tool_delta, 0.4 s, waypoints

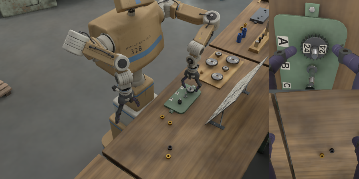R -101 1071 955, 0 100 0, 70 0 72, 126, tips 0 -74 146, 0 74 147. L 271 1262 1307, 0 100 0, 86 0 -52, 59, tips 0 38 146, 0 -37 146. Base. Camera 1308, -4 69 72, 100 6 0

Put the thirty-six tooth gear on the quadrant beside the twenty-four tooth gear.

R500500500500500500500 L535519458500500502528t500514500i500485500 B500500500
